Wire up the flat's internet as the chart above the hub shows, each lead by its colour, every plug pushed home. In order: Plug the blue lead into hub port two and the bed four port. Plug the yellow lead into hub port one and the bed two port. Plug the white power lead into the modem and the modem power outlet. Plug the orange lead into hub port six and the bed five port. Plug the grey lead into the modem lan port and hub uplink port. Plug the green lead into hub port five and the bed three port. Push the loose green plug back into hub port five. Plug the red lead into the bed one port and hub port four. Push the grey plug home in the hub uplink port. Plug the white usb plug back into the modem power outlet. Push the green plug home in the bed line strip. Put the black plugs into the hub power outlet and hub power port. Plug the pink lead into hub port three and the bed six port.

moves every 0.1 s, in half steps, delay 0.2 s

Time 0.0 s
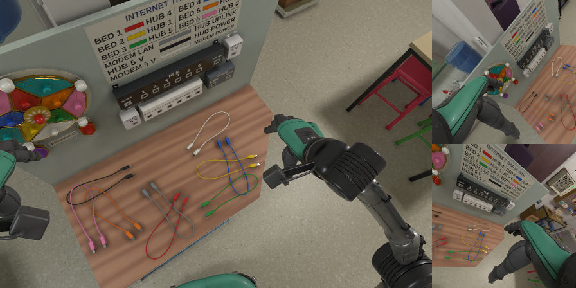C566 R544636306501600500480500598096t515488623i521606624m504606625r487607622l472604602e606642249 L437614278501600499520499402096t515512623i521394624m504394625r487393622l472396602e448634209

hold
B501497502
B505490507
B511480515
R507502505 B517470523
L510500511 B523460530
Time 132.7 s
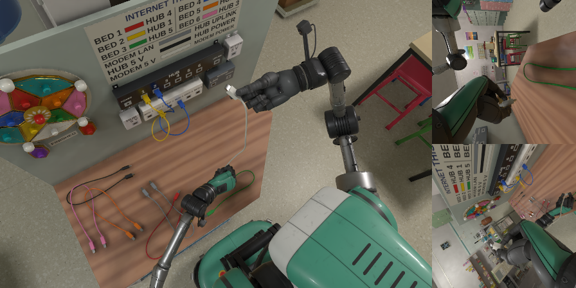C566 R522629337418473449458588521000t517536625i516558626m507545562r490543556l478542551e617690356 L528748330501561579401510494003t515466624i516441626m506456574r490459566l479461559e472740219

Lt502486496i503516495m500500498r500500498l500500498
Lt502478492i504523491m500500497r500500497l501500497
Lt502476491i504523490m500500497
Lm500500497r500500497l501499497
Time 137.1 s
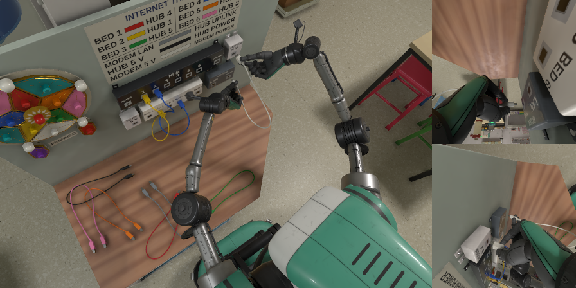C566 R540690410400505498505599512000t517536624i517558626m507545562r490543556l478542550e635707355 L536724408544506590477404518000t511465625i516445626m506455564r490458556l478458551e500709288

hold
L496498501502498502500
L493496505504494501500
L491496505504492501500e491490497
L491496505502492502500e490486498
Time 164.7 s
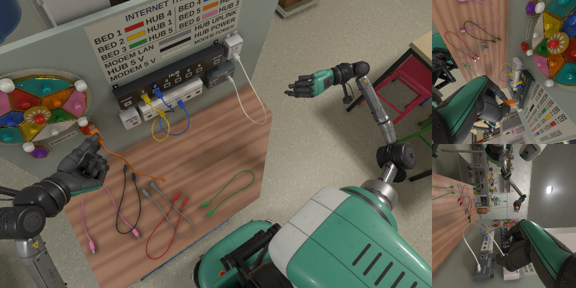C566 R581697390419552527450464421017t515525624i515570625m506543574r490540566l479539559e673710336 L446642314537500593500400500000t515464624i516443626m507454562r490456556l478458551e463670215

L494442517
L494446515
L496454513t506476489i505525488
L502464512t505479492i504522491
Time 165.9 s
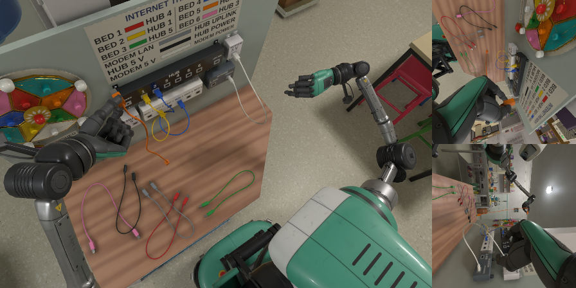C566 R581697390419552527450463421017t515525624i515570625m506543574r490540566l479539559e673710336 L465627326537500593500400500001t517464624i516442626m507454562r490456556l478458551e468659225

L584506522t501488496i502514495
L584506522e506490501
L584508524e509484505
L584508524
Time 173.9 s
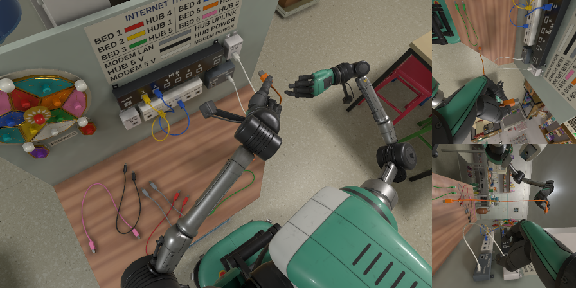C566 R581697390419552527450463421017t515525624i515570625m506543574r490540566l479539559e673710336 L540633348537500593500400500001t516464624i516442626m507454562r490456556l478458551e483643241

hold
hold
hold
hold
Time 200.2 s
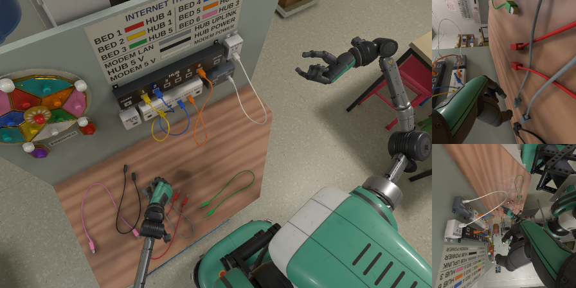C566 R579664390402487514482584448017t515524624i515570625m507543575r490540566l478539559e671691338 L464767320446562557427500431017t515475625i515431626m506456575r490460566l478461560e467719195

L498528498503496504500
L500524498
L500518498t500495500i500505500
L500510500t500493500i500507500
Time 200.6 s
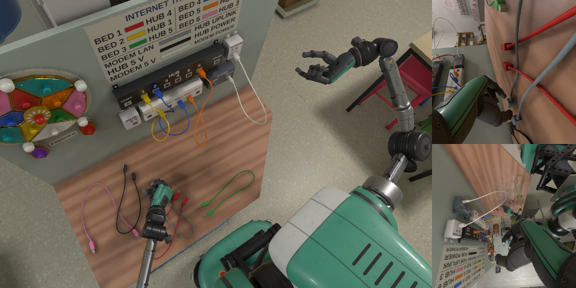C566 R579664390402487514482584448017t515524624i515570625m507543575r490540566l478539559e671691338 L463773319443560556429499429017t515475625i515431626m506456575r490460566l478461560e468723195

Lt500493500
Lt501494499i501508499
Lt501494499i501508499
Lt501495500i501508500
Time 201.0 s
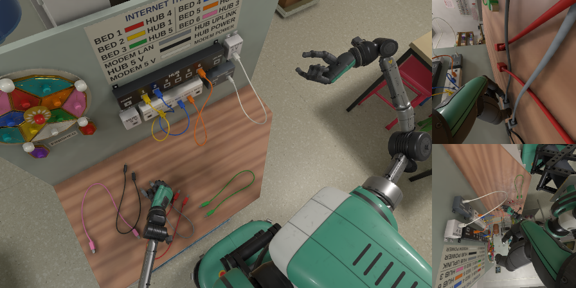C566 R579663390402487514482584448017t515524624i515570625m507543575r490540566l478539559e671691338 L463775319443559557429499429009t514469625i515435626m506456575r490460566l478461560e469724195

L500502498i501507500
Lt500500499i500503499
Lt501489496i502513495m500500498r500500499l501499499
Lt502479491i504523489m500500497r500500497l501499497
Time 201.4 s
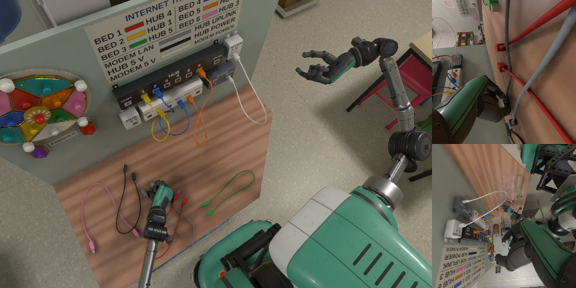C566 R579664390402487514482584448017t515524624i515570625m507543575r490540566l478539559e671691338 L463775319443559557429499429002t515465625i515440627m506456575r490460566l478461560e469724195

Lt504472487i506529485m500500497
Lt503474488m500500497r500500497l501500497
L501506494498500498500t506474489i501528486m500500497r500500497l500500498
L504478485506502497500m500500497l500500498
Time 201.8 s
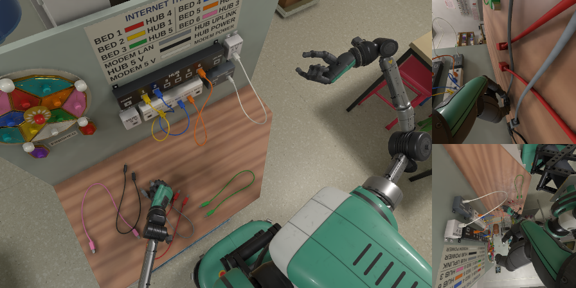C566 R579663390402487514482584448017t515524624i515570625m507543575r490540566l478539559e671691338 L463774319443559557429500429000t512463623i519443625m506456572r490460563l479460557e469724195

L510450474513506492500t508476490i504524489m500500497r500500497l500500498
L512442470522510487500t507483494i503516493m500500497l500499498
L510446472530514481500t507482494i503517493m500500497r500499497l500499498
L510450470533516477500t506478491i503522490m500500497l500499498
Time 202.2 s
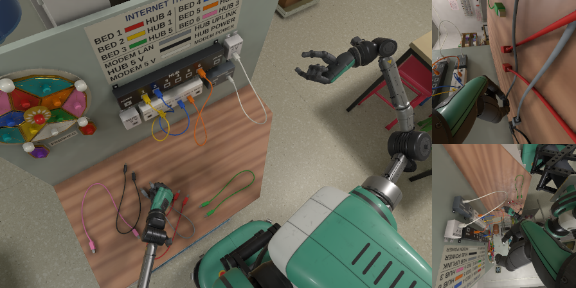C566 R579664391402487514482584448017t515524624i515570625m507543575r490540566l478539559e671691338 L465768316447558562427507432000t513464624i517443625m506456568r491460560l479460554e468714189

L508444471537518474500t505475489i504525488m500500497l500499498e483388509
L508436474542520471500t505472487i505527486m500500497r499499498e476382532
L500428476546518471500i504527486m500499498l500499499e488420528
L504432475546520469500r499499499e496476511
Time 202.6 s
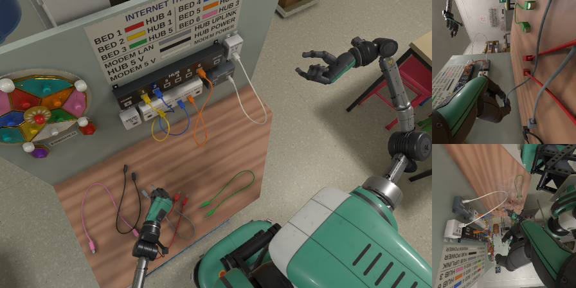C566 R579663390402487514482584448017t515524624i515570625m507543575r490540566l478539559e671691338 L468757311465548581423535446000t515464624i517443625m506456564r491459557l478459552e465693190

L503432477544522469500r500498499
L503434479544522467500
L501432482544522467500e515586467
L500432484544520467500e527616466
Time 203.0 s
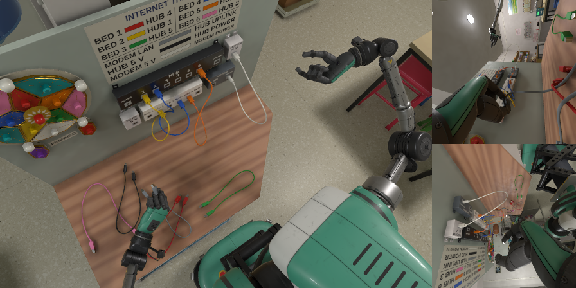C566 R579663390402487514482584448017t515524624i515570625m507543575r490540566l478539559e672691338 L470741307487525596428565473000t516464624i516443625m506455563r490457556l478458551e465693190

R500498500 L498432488541520465500e533624477
L499434492541522465500e530614498
L499432496541522465500
L500430500539522466500
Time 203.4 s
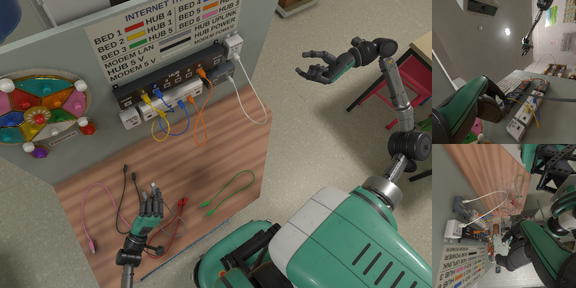C566 R579663390402487514482584448017t515524624i515570625m507543575r490540566l478539559e671691339 L471726304504497600446584505000t516464624i516443625m506455563r490457556l478458551e471716185

L496422503535518466500t504478491i504522490
L495412505528514473500t503486495i502514495m500500499l500500499
L493404505516506485500t503487496i502513495
L489402508t503484494i502517493
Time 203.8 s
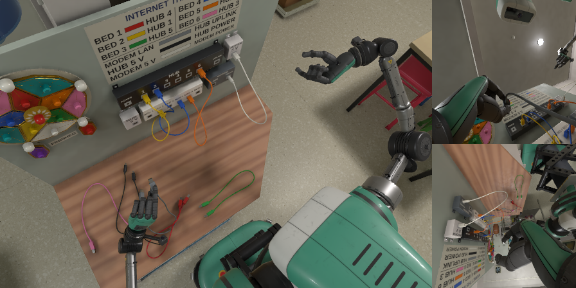C566 R579663391402487514482584448017t515524624i515570625m507543575r490540566l478539559e671691338 L470710304514468594470589535000t516464624i517443625m506455563r490457556l478458551e473730191

L487402510t504480492i504519492
L486402514500500500500t504477491i504522491m500500501l500500501
L484402517t504474489i504525488e480474515
L485404519t504472488i502528486
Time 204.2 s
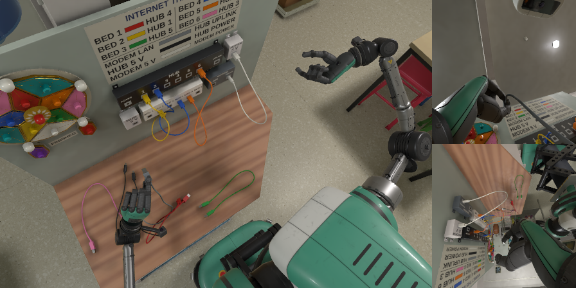C566 R579663390402487514482584448017t515524624i515570625m507543575r490540566l478539559e671691338 L468689306514463592474588539001t516464624i519443626m506455562r490457556l478458550e470725193

L485406520i504527486l501500500
L481406523t505472487
L480406527t506472487
L480408529
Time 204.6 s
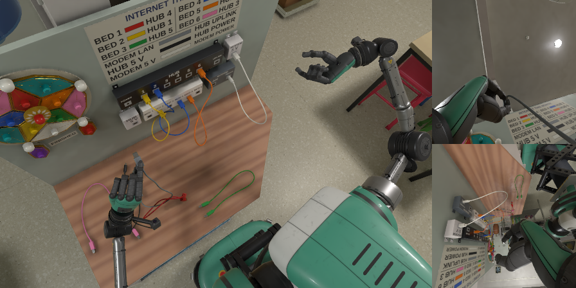C566 R579663391402487514482584448017t515524624i515570625m507543575r490540566l478539559e671691339 L465669311515463592474588539000t515464624i516443625m506455563r490457556l478458551e466722199

L480412529
L480416529500500500500
L482422527
L482428527
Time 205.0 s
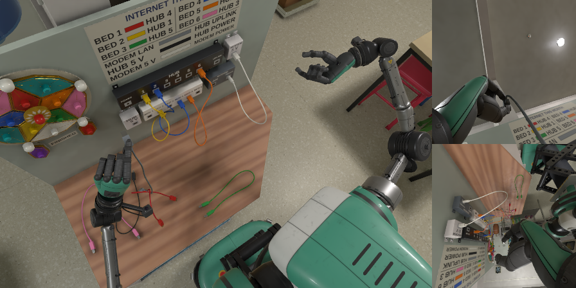C566 R579663391402487514482584448017t515524624i515570625m507543575r490540566l478539559e671691339 L460650317514463592474588539000t516464624i516443625m506455563r490457556l478458551e462720210

L484436525
L485442524
L487450522
L489454520
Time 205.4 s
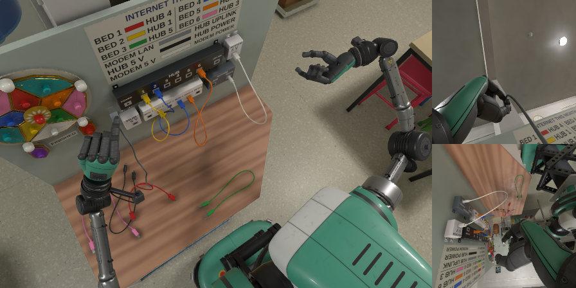C566 R579663391402487514482584448017t515524624i515570625m507543575r490540566l478539559e671691339 L457635322515463592474588540000t516464624i516443625m506455563r490457556l478458551e460715221

L490460516498500500500t504474488i505525488
L500470512t502482493i503518493m500500499
L522486509t501488496i502512496
L546498509
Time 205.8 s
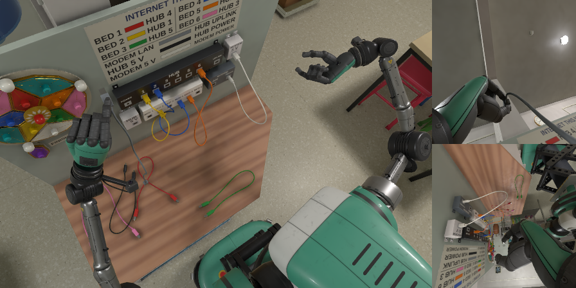C566 R579663391402487514482584448017t515524624i515570625m507543575r490540566l478539559e671691339 L454626326515464592474588539000t517464624i516443625m506455563r490457556l478458551e459710227

L564504509
L576504509m500500501
L580504510
L583504512
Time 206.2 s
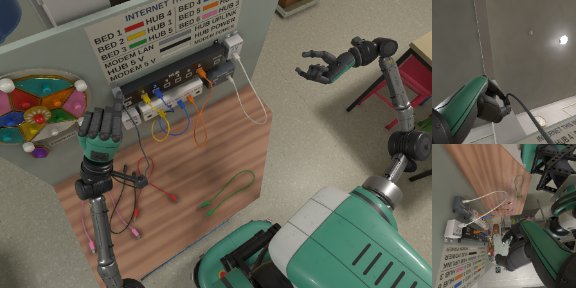C566 R579663391402487514482584448017t515524624i515570625m507543575r490540566l478539559e671691339 L464626328514464592474588539001t516465624i516443626m506455562r490457556l478458551e460714229

L583504512
L585504512
L583502512
L583504512
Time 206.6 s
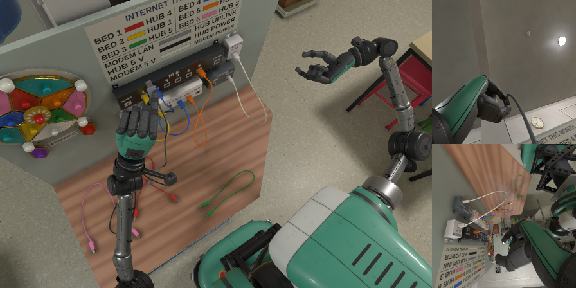C566 R579663391402487514482584448017t515524624i515570625m507543575r490540566l478539559e671691339 L482627331514464592474588539001t516465624i516442626m506455563r490457556l478458551e463722236

L584504510
L572504507
L539500504
hold
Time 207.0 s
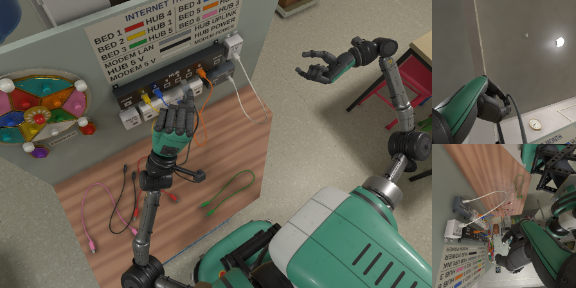C566 R579663391402487514482584448017t515524624i515570625m507543575r490540566l478539559e671691339 L499628333514464592474588539001t516465624i516442626m506455563r490457556l478458551e470729247

hold
hold
hold
L502500500
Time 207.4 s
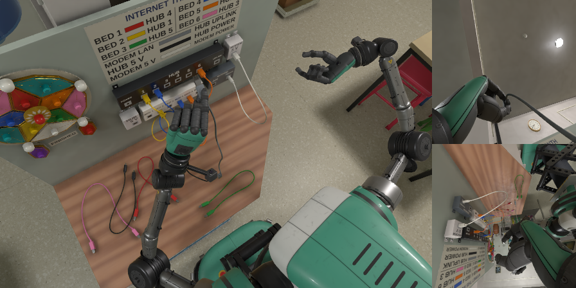C566 R579663390402487514482584448017t515524624i515570625m507543575r490540566l478539559e671691339 L502628334514464592474588539001t516465624i516442626m506455563r490457556l478458551e471730248

hold
hold
L533500505
L566502510
